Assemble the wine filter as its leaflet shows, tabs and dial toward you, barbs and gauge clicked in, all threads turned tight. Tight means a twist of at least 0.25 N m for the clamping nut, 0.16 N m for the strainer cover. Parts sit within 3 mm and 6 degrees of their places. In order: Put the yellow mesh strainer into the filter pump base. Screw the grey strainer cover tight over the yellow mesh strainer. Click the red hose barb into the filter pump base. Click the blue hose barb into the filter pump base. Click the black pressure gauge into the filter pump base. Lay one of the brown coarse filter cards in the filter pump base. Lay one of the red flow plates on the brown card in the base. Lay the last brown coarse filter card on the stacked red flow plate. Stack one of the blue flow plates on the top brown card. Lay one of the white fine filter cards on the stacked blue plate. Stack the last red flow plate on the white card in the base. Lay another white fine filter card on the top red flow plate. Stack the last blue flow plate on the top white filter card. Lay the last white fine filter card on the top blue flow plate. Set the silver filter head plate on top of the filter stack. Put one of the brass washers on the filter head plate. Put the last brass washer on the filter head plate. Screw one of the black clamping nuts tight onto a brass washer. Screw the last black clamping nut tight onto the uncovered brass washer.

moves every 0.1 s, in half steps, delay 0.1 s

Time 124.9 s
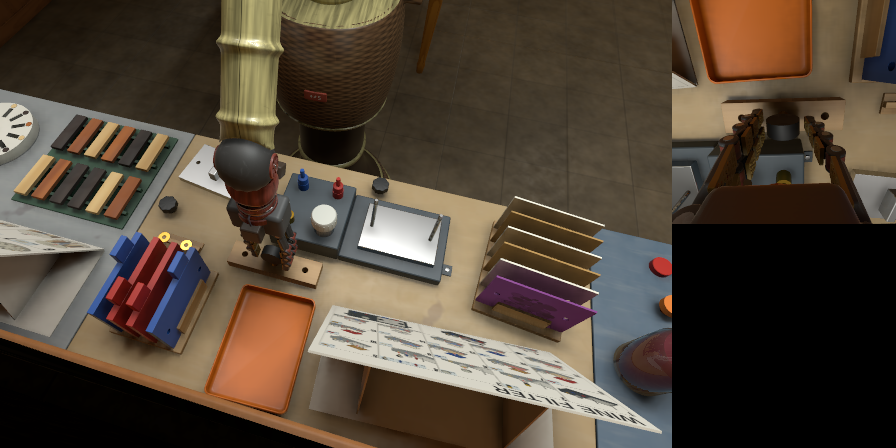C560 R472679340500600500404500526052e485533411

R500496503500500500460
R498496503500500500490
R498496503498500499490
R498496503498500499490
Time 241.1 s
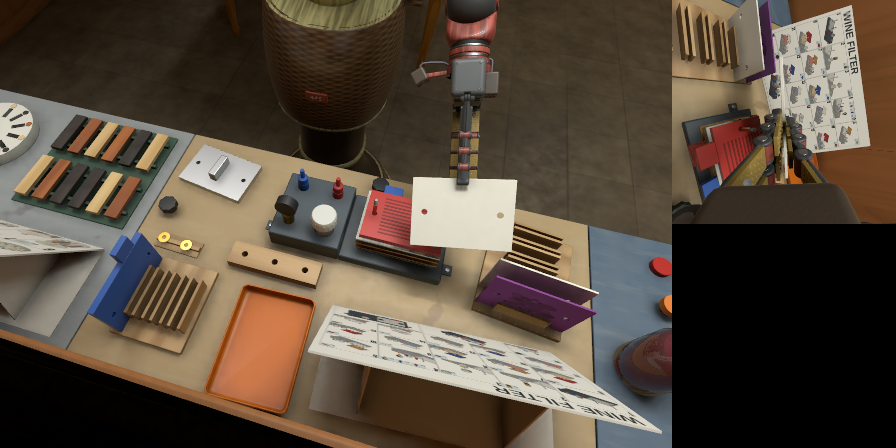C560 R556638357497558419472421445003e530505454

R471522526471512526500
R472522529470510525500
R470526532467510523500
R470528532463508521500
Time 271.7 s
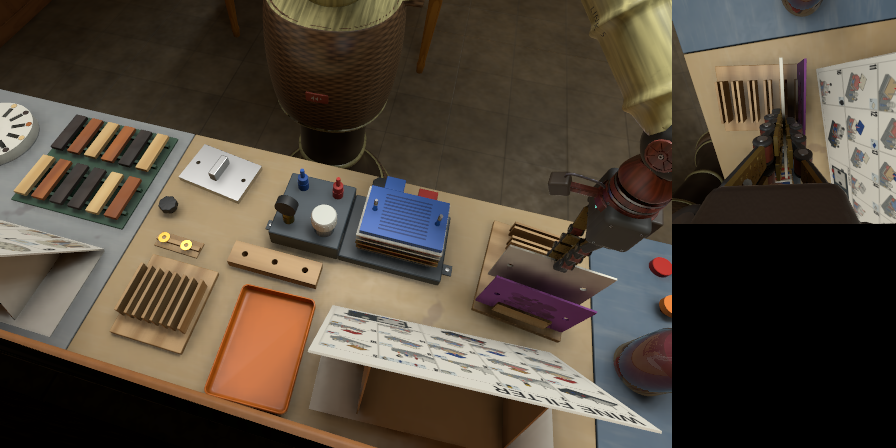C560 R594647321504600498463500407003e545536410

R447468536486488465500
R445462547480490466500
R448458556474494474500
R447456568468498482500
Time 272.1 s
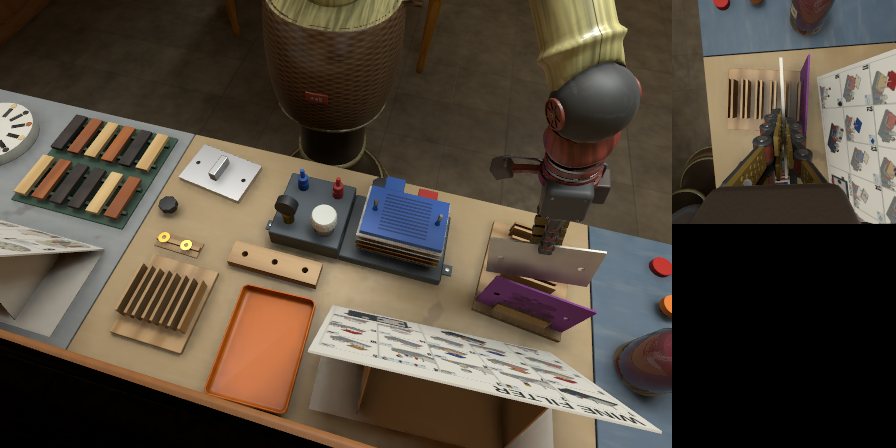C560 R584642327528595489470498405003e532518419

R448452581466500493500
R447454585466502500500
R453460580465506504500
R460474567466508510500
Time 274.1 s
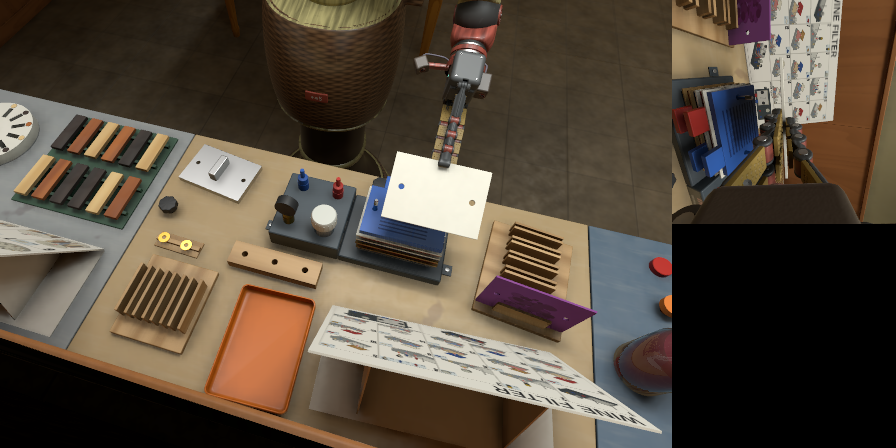C560 R550641367475536410492407465003e544516453

R467540518461498509500
R470540515464496506500
R477540511472498505500
R483540510480498503500
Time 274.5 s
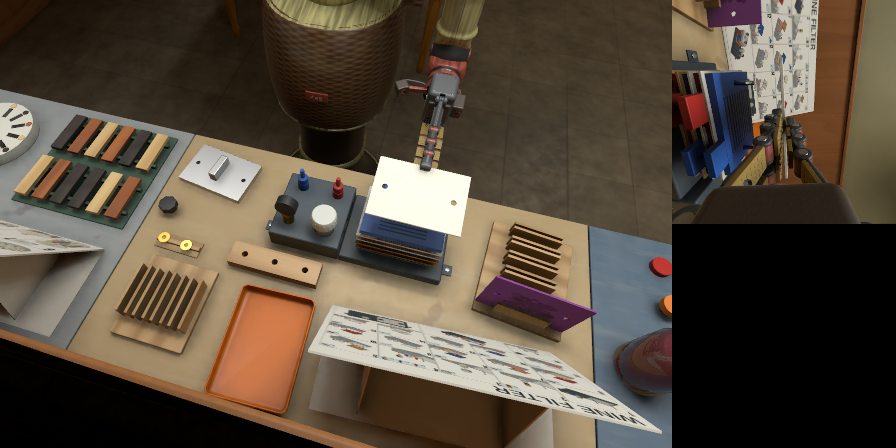C560 R544649370475510404498401490003e554537444

R491536506489500502500
R495534504
R498524503
Re490516507
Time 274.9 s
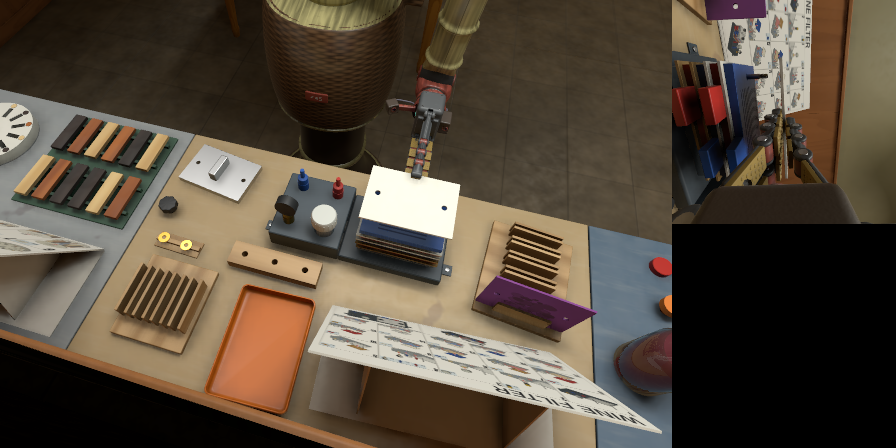C560 R542657371475500403500400500003e559552439

Re489506512
hold
hold
hold
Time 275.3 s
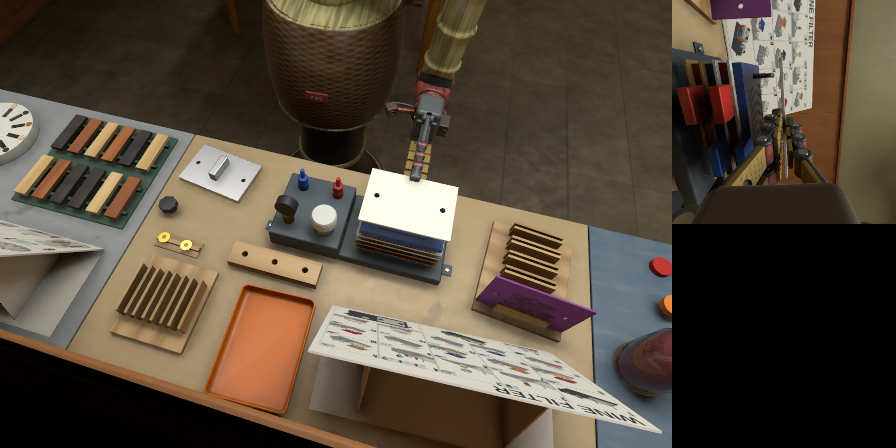C560 R542658371475501403500400499003e558553440

hold
hold
R499498502
hold
hold
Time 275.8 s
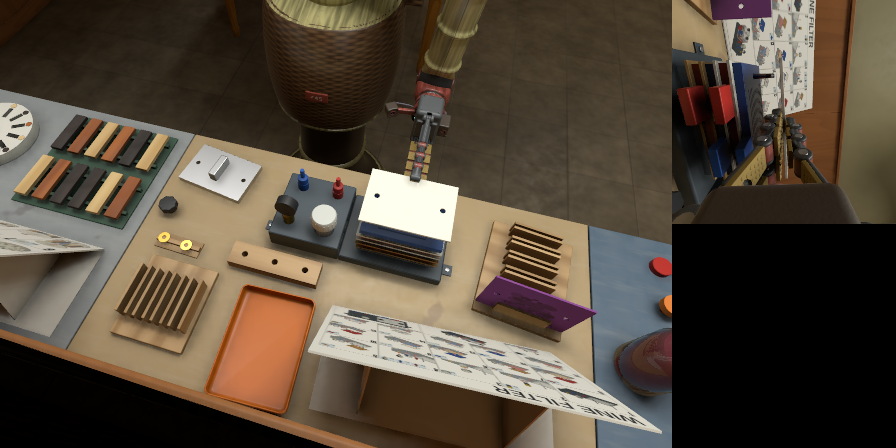C560 R542659371475501403500400499003e558553440

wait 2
R498502503
R498506503497500500500
R499508502
R499506502
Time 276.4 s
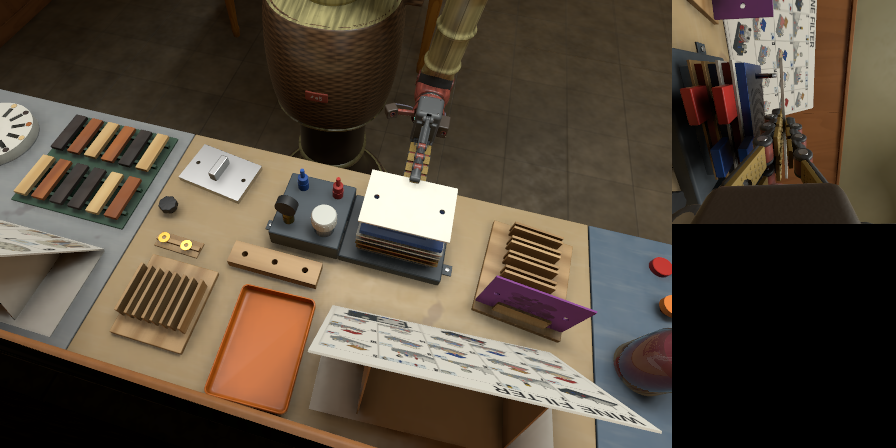C560 R542660371475500403500400500003e558555439

R499506502
R498506503
R499506502
R499506502
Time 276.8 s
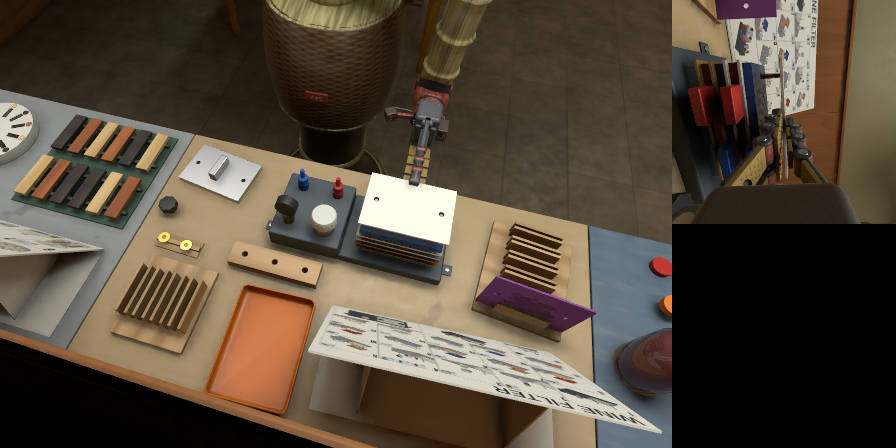C560 R542662371475500403500400500003e559557439

R499504502507500497500
R498502503515500496500
R499494502522500493500
R497492500525500493500
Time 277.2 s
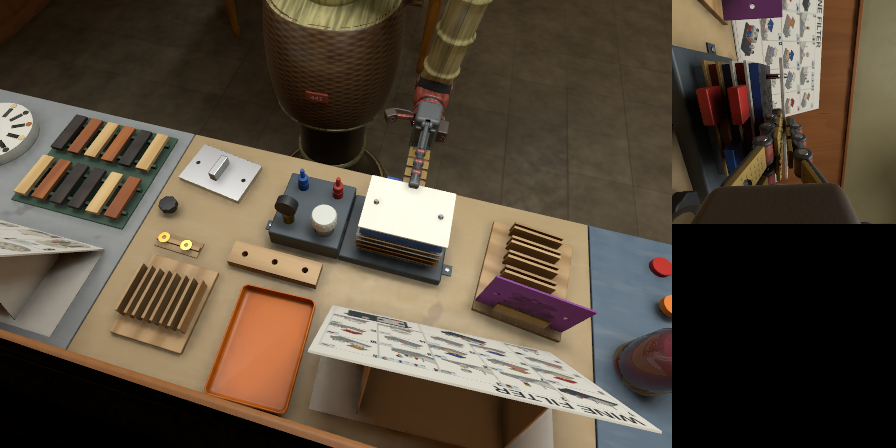C560 R542664371475505403499400496003e558555439

R497492500518500496500
R499496502508500499500
hold
hold
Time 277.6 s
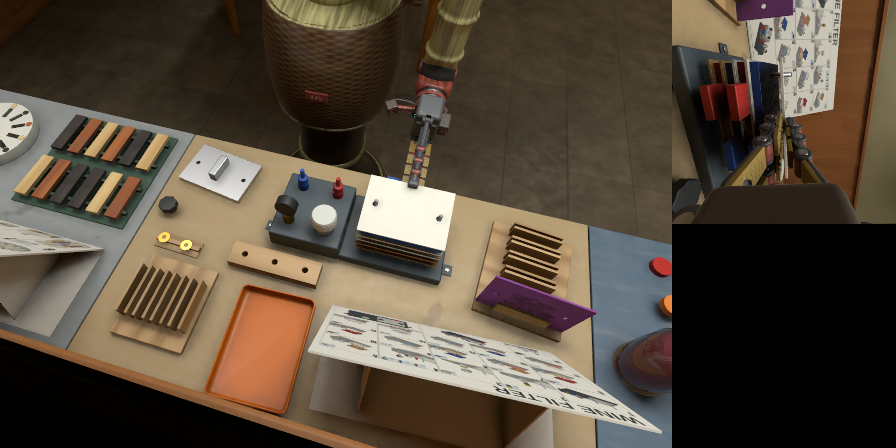C560 R542663371475517405496402483003e555546441

R499496502500500500513
R498494503
hold
hold
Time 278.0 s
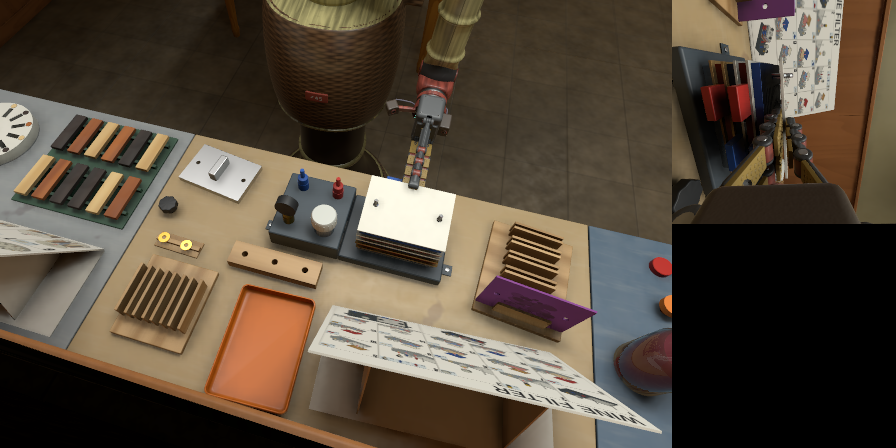C560 R542663371475518405496402483003e555546441

hold
hold
hold
hold
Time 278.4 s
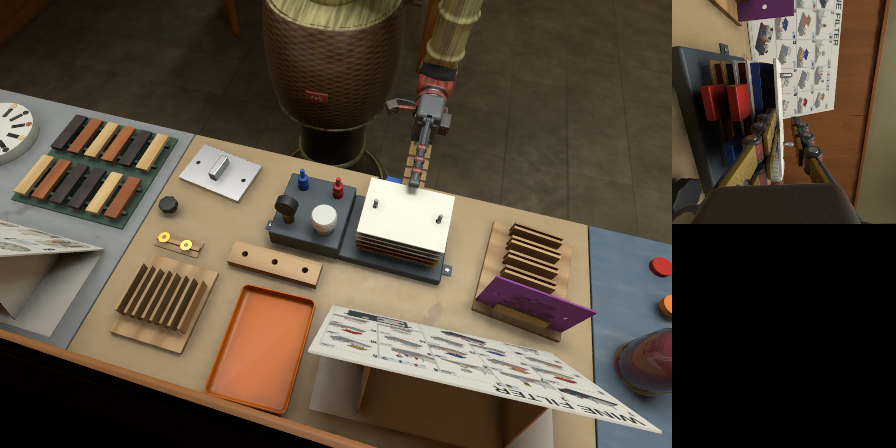C560 R542663371475518405496402483019e555546441

R500496507
R508490537
R517484573
R514478576507500497500
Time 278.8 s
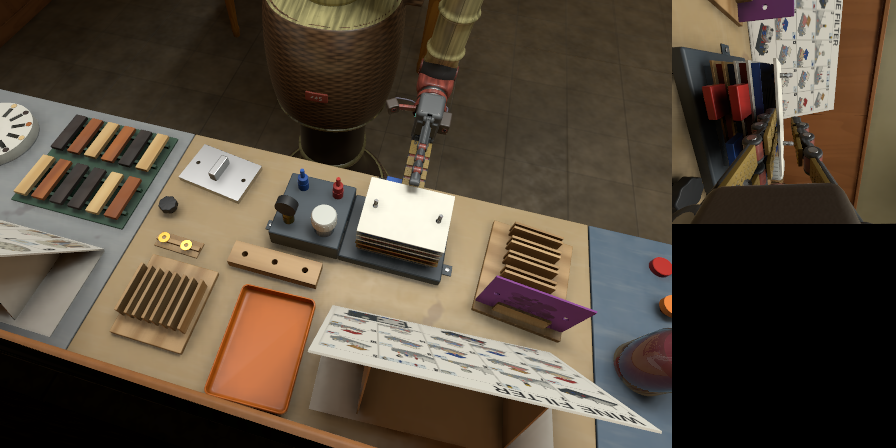C560 R543663373475518405496402483019e557546442

R503476554515500496500
R471470524533504492500
R440464509549508486500
R407456500557514482500
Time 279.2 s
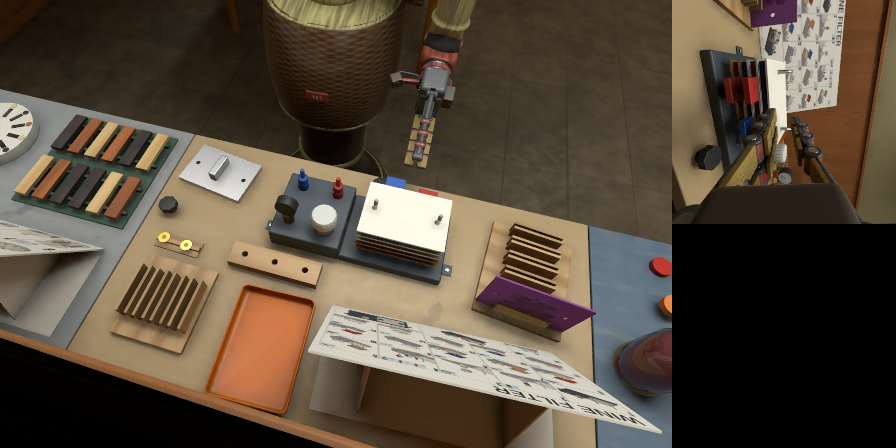C560 R543658384475529407493404472019e556534452

R385456499559516483500
R377460496553516481500
R381462491545514478500
R388468489537512475500e386438539
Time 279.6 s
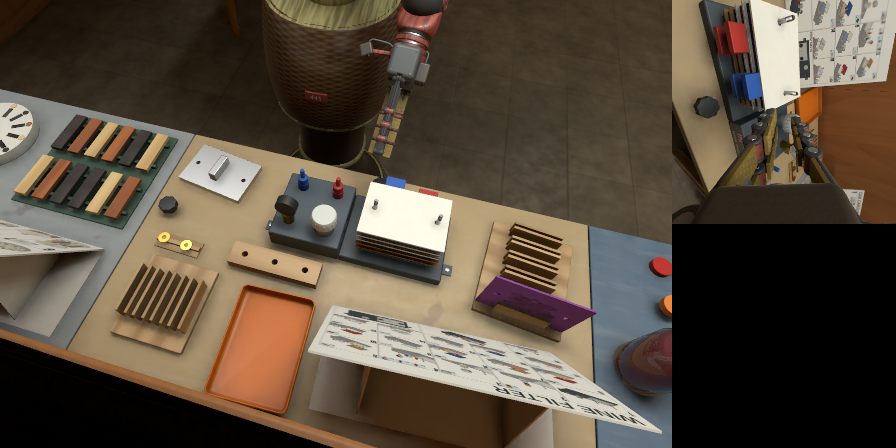C560 R522651384474565428478424439019e525505458

R394472486530508472500
R400474488526508470500
R403478492526510467500
R405482492525512461500
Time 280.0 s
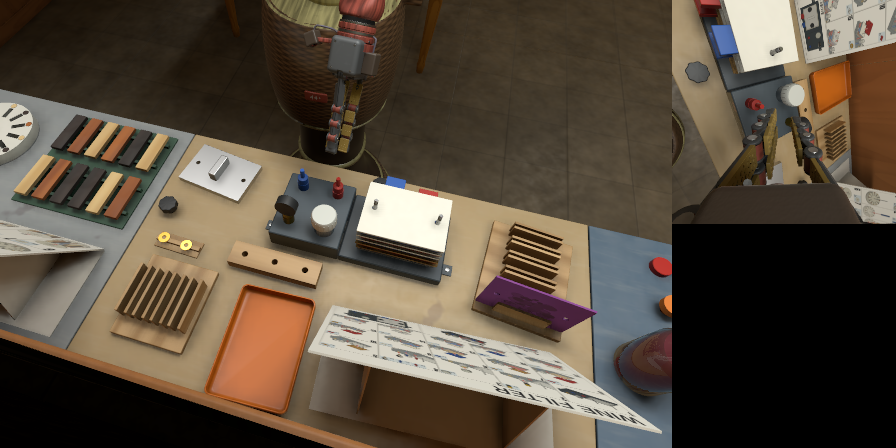C560 R500646381485584447461446425019e505495466

R410488495525512461500
R418494501524516470500
R429504506523522477500e453494445
R435508508526524481500e457510457
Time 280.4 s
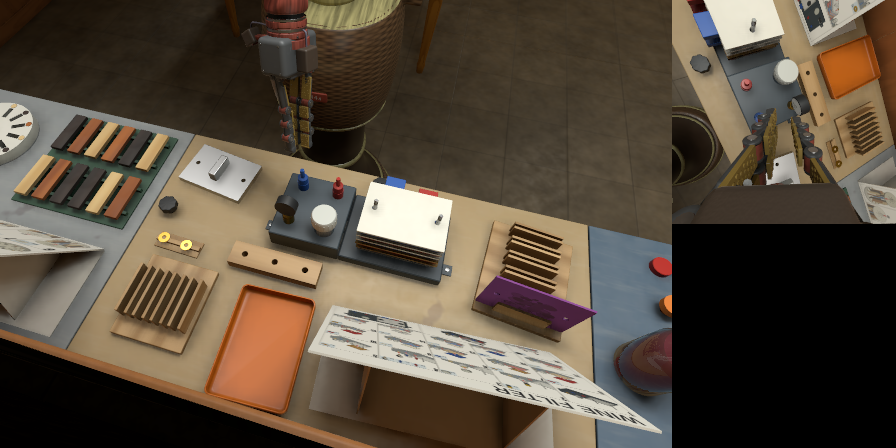C560 R482643380504593464444472422019e492490461

R428510515526532484500
R408522526530550489500
R391540533532568493500
R386558539530584499500
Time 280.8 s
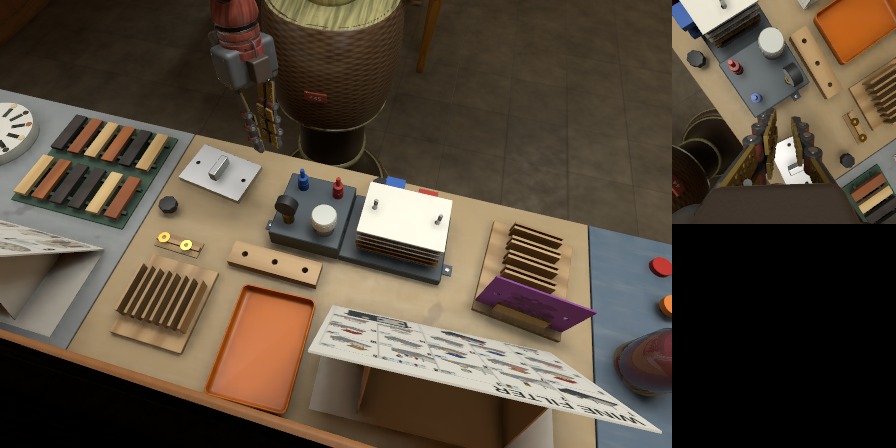C560 R467646383509598480424493435019e483492454

R395570548526594501500
R411580557519602504500
R421584559514600505500
R439580555509588504500
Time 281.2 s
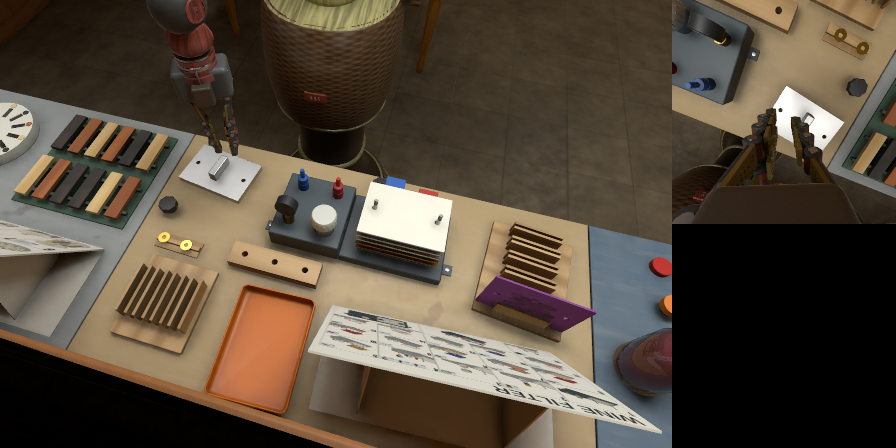C560 R445659392503600495400502492019e471500444

R457570540506568502500
R477558523503540502500
R491544509502516501500
R502524504
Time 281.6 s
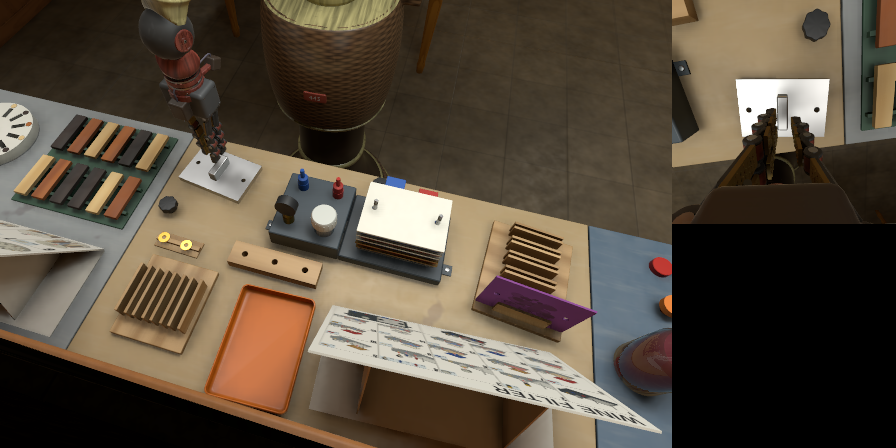C560 R435674400501600500408501540019e460509437

hold
R503496502499500502500
R502496501
hold
